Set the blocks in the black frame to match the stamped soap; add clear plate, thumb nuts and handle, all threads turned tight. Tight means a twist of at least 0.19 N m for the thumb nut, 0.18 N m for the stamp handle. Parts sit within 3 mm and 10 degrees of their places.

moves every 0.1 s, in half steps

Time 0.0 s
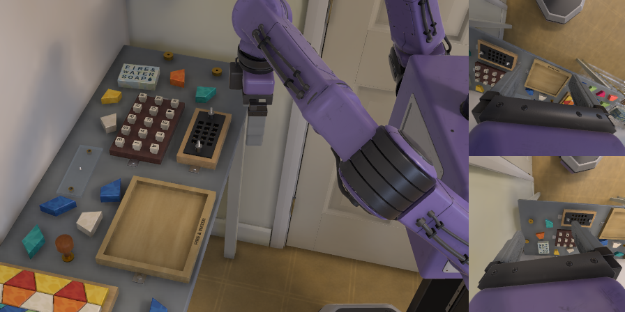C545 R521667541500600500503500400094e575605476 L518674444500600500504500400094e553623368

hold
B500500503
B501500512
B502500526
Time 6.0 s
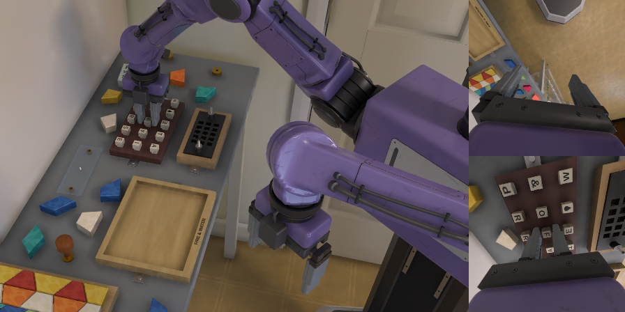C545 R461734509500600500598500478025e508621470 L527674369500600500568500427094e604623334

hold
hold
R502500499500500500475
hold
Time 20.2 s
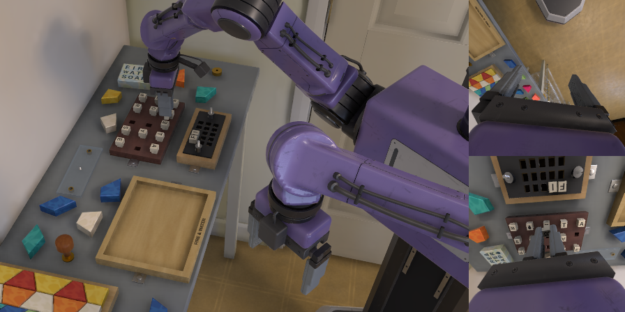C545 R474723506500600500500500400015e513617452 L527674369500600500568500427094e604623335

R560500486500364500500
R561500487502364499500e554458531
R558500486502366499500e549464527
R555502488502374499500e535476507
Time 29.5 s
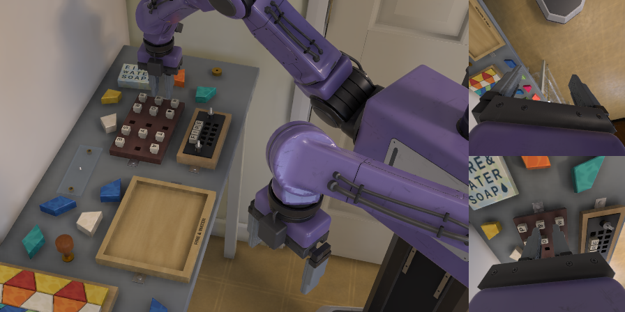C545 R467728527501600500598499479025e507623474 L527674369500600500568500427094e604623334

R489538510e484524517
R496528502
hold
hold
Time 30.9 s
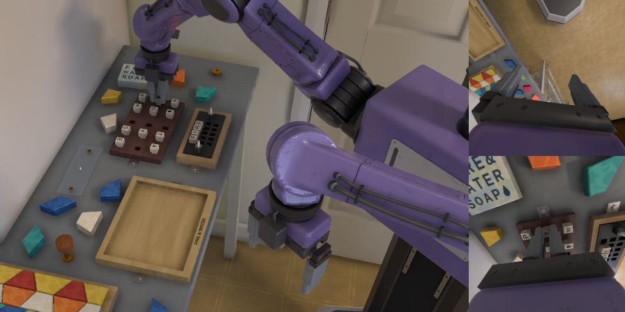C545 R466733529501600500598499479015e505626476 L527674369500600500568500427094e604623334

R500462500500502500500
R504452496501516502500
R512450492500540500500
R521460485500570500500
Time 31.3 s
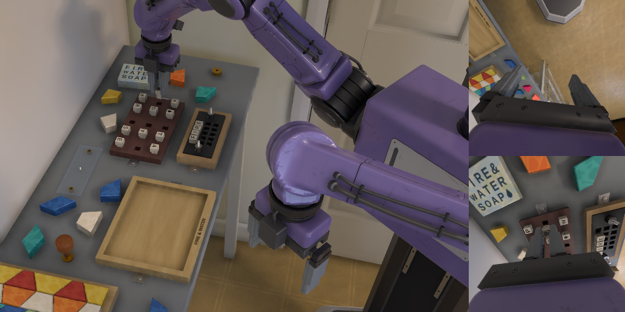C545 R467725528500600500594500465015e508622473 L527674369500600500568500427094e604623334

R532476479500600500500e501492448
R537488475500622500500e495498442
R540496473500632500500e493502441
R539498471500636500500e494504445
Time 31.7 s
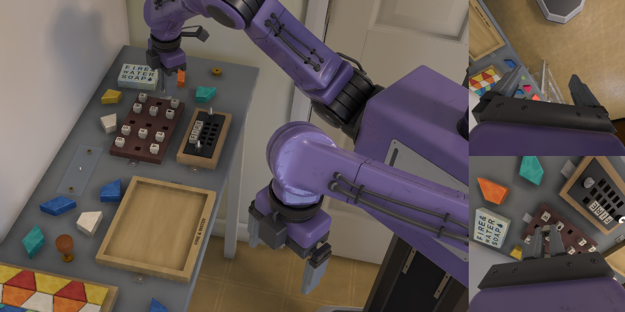C545 R473723524500600500547500412015e508621464 L527674369500600500568500427094e604623335

R542500472500636500500e495504446
R540500473500636500500e497506450
R539500471498636501500e498506452
R539500471498636501500e499508453
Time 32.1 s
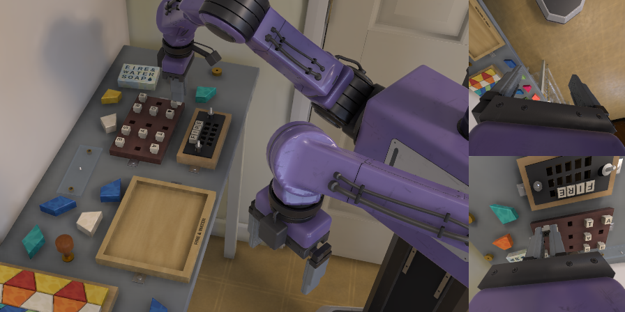C545 R480723519500600500467500406015e507622455 L527674369500600500568500427094e604623334

R542500472500636500500e502508454
R540500473499636498500e503508456
R540500473499638498500e503508458
R540500473500632500500e505506462
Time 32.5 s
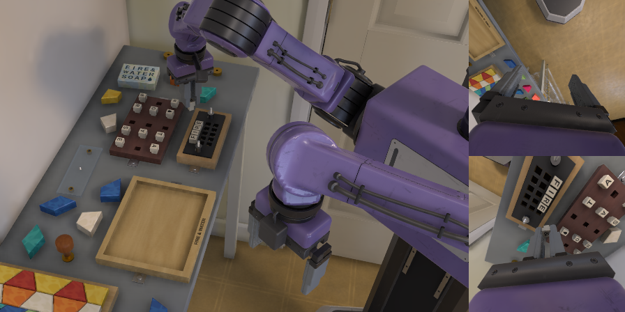C545 R487723514500600500408500461015e507623447 L527674369500600500568500427094e604623335

R538502474500626500500e506506463
R532510479500602500500e503508474
R520520486500572500500e495510489
R512528492500538500500e491510500
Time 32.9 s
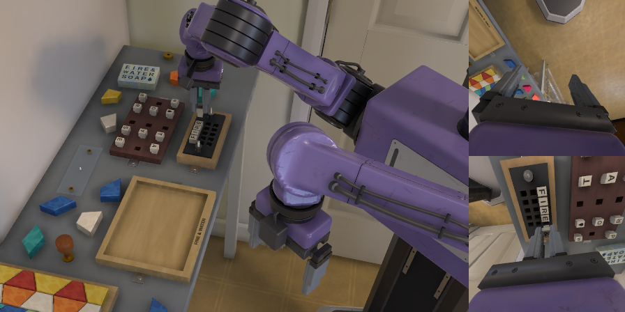C545 R492725511500600500402500517015e508625442 L527674369500600500568500427094e604623335

R504528498500516500500e490508507
R502524499e490508507
R500516500e492506506
R500510500e496504504
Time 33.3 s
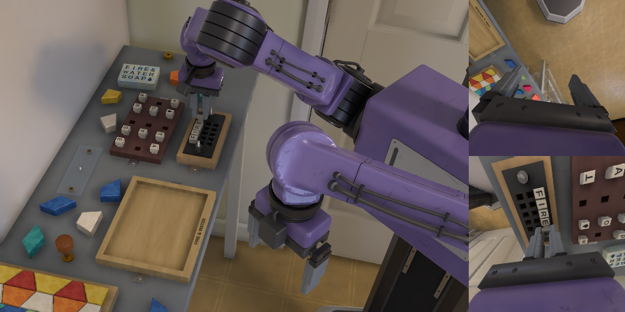C545 R492729510500600500402500521015e506626443 L527674369500600500568500427094e604623334

R502508499e497504504
R500508500
hold
R500502500
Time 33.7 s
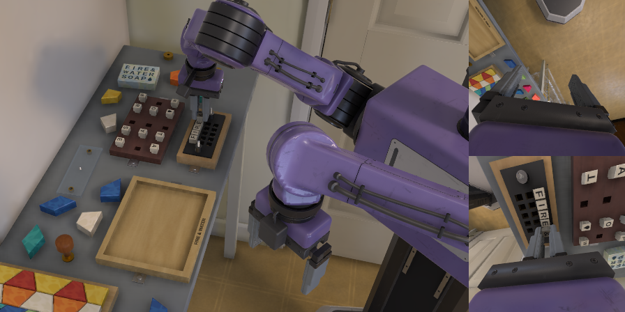C545 R492730510500600500402500521015e506627443 L527674369500600500568500427094e604623334

hold
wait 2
R500506500
R500512500
R500516500
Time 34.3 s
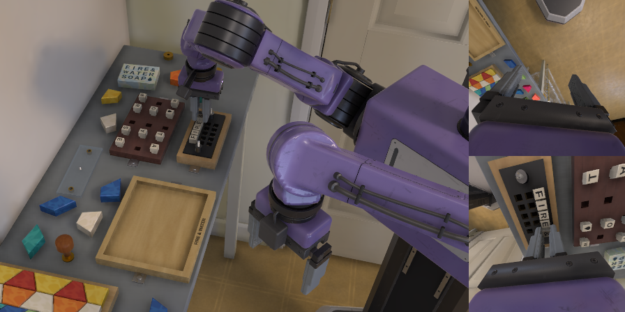C545 R492731510500600500402500521015e505627444 L527674369500600500568500427094e604623334

R500512500
R500512500
R500512500500500500510
hold
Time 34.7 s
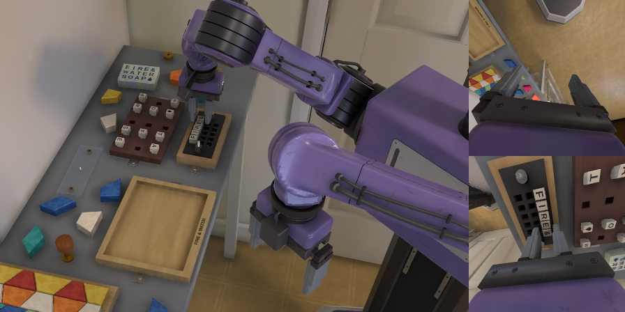C545 R492732510500600500402500521025e505627444 L527674369500600500568500427094e604623334

hold
hold
hold
R502492499
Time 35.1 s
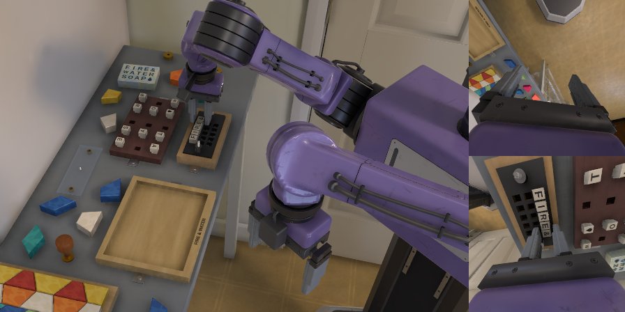C545 R492733510500600500402500521025e505627444 L527674369500600500568500427094e604623334

R500486500
R493474499
R482464496
R453462488
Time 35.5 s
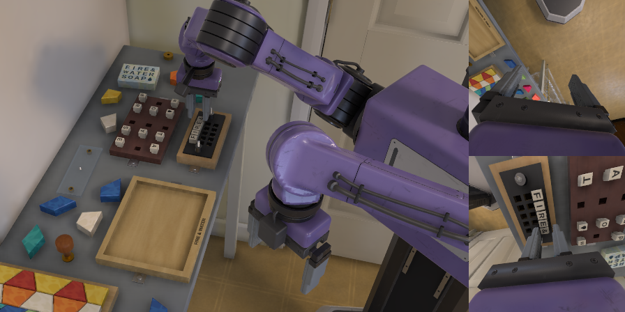C545 R491728510500600500402500521025e506626443 L527674369500600500568500427094e604623334

R424470482e500508482
R392482476e488520486
R375494474e479530495
R367500471e475532504
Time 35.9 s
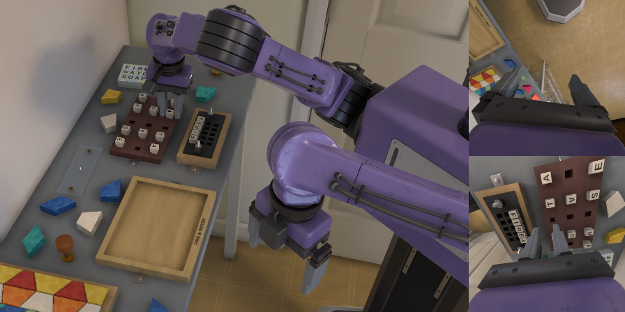C545 R472725506500600500402500521025e505628440 L527674369500600500568500427094e604623334

R367504471e472536512
R379510474e471536517
R399520477e470538520
R432534485e474536515
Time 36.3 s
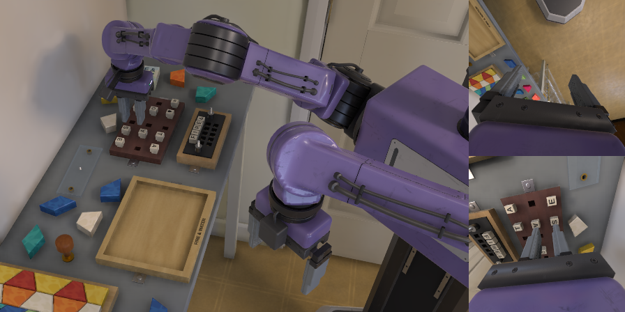C545 R452727501501600500402501521025e500635443 L527674369500600500568500427094e604623334

R462542490
R486538498
R497526499
R500514500
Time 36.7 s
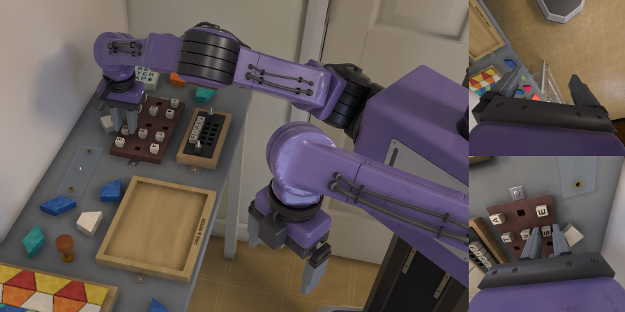C545 R449733501500600500402500521025e497639444 L527674369500600500568500427094e604623334

R502506499
hold
hold
hold
R500500500500500500475
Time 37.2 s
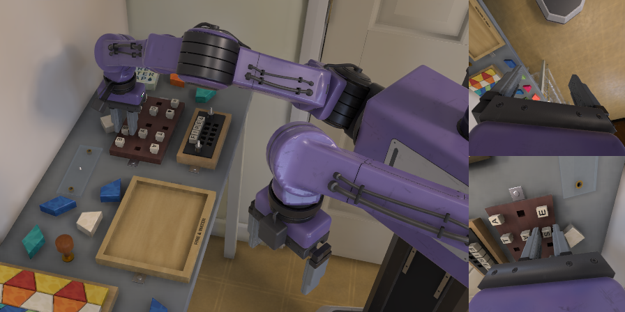C545 R449734501500600500402500521025e497639444 L527674369500600500568500427094e604623334

hold
R500500500
hold
R500496500
R500492500
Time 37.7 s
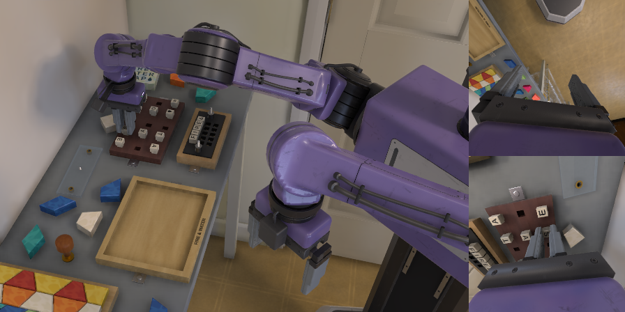C545 R449734501500600500402500521015e497639444 L527674369500600500568500427094e604623334

R500480500
R502466499
R513456498
R531452495
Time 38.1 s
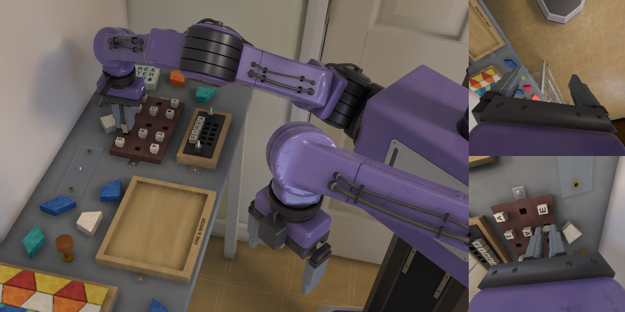C545 R449729501500600500402500521015e499637444 L527674369500600500568500427094e604623334

R560458490e531464469
R589470482e540462455
R613484479499502498500e546462450
R627494476e552462452
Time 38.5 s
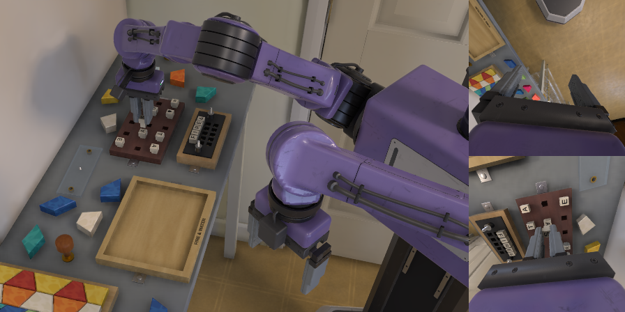C545 R462723498499600500402499521015e506630437 L527674369500600500568500427094e603623334

R630498477e554464455
R631500476e554468457
R625502477e550472461
R617504479e546478468
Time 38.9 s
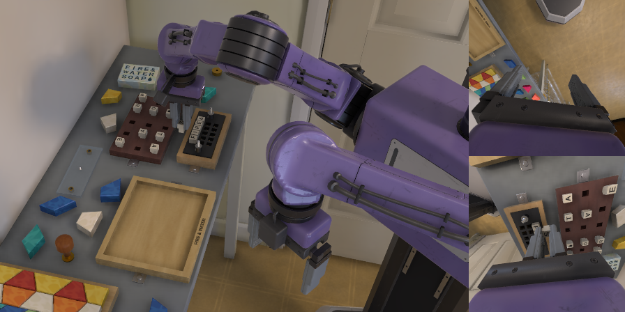C545 R485723494499600500402499522015e515624429 L527674369500600500568500427094e604623335

R592512483e531486478
R562522489e512496492
R531528495e494502501
R513528498
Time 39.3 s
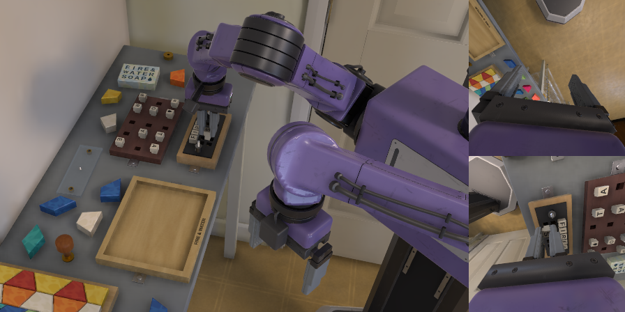C545 R498726492500600500402500522015e519622427 L527674369500600500568500427094e604623335

R502522499
R500516500
R500510500
R500510500
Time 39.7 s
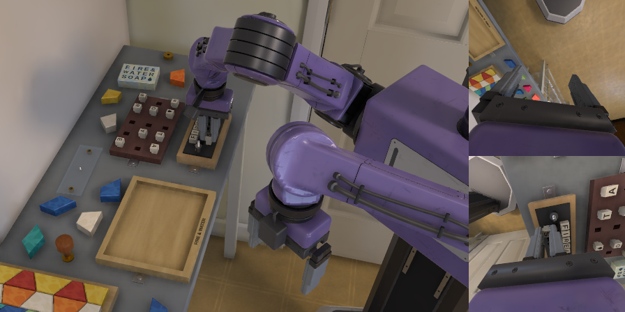C545 R498729492500600500402500522015e517623428 L527674369500600500568500427094e604623334

hold
R500504500
hold
hold
R500506500
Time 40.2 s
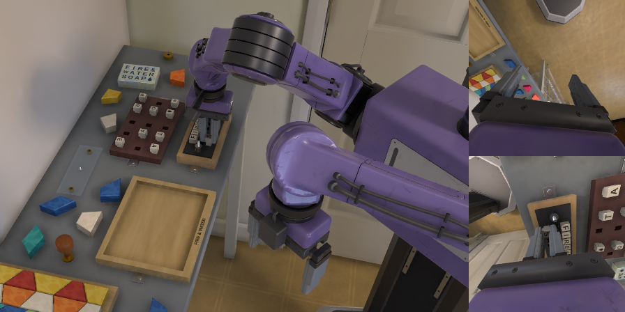C545 R498730492500600500402500522015e516623429 L527674369500600500568500427094e604623334

R500512500
R500516500
R500514500
hold
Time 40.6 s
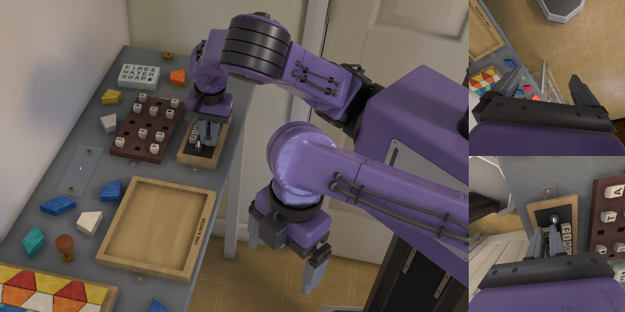C545 R498732492500600500402500522015e515624430 L527674369500600500568500427094e604623334

R502504499500500500510
hold
hold
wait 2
R500494500
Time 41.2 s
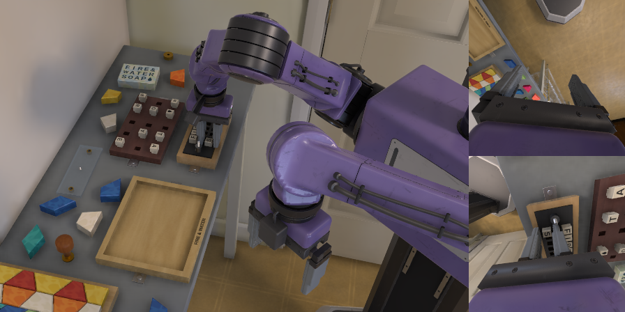C545 R498733492500600500402500522025e514624430 L527674369500600500568500427094e604623334

R498486501
R496472504
R488462511e512496492
R464462527e495502507
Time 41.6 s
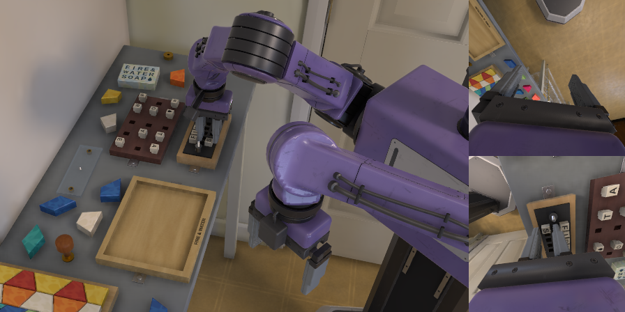C545 R497729493500600500402500522025e516623429 L527674369500600500568500427094e604623334

R438470547e471510528
R413484568e449518555
R401494579e440526568
R395500584e440532577
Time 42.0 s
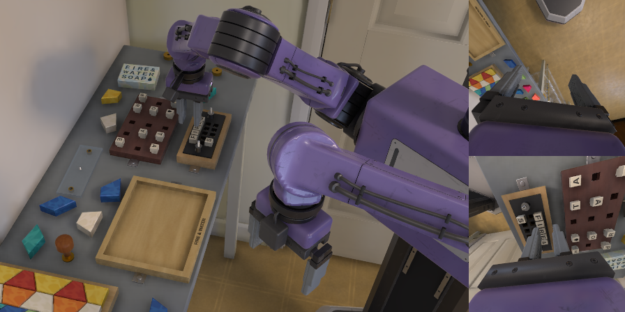C545 R484725502501600500402501522025e509625436 L527674369500600500568500427094e604623334

R394502583e444536580
R405510575e449540577
R420520563e457540566
R447534542e468536548
